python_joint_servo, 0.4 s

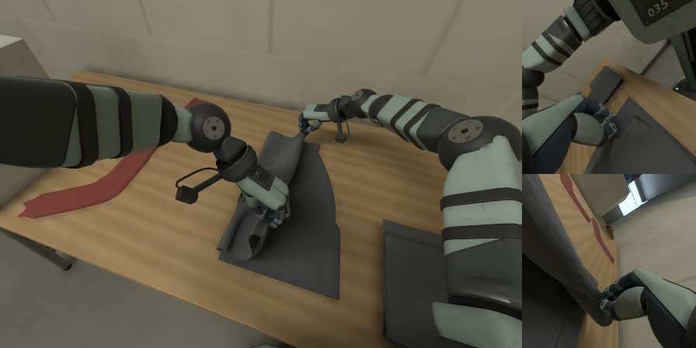R joints 110 34 31 56 -9 -32 -75, 696 -279 92, 29 8 -95, 63 74 25, 0, tips 13 37 103, 17 49 106, 3 49 105, -10 42 103. L joints 150 -11 21 100 -50 -41 -61, 359 -79 183, 1 0 -100, 51 86 1, 0, tips 15 -40 101, 19 -51 105, 4 -47 104, -10 -44 102. Torso joints 649. Base. Head -12 49. Camera 128 -23 579, 65 -13 -75, -20 -98 0
right.servo_j([1.912, 0.598, 0.540, 0.977, -0.162, -0.567, -1.316])
right.gripper.move(0.000)
right.move_thumb(0.013, 0.037, 0.103)
right.move_index(0.017, 0.049, 0.106)
right.move_middle(0.003, 0.049, 0.105)
right.move_ring(-0.010, 0.042, 0.103)
left.servo_j([2.615, -0.196, 0.363, 1.738, -0.868, -0.709, -1.062])
left.gripper.move(0.000)
left.move_thumb(0.015, -0.040, 0.101)
left.move_index(0.019, -0.051, 0.105)
left.move_middle(0.004, -0.047, 0.104)
left.move_ring(-0.010, -0.044, 0.102)
torso.move(0.649)
base.move(0.000, 0.000, 0.000)
head.move(-0.203, 0.850)

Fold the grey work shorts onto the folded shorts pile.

right.servo_j([1.915, 0.606, 0.538, 0.983, -0.165, -0.568, -1.319])
right.move_thumb(0.015, 0.049, 0.097)
right.move_index(0.017, 0.038, 0.102)
right.move_middle(0.003, 0.044, 0.103)
left.servo_j([2.619, -0.201, 0.370, 1.738, -0.865, -0.707, -1.056])
left.move_thumb(0.018, -0.066, 0.084)
left.move_index(0.017, -0.029, 0.095)
left.move_middle(0.004, -0.039, 0.100)
base.move(0.000, 0.000, 0.001)
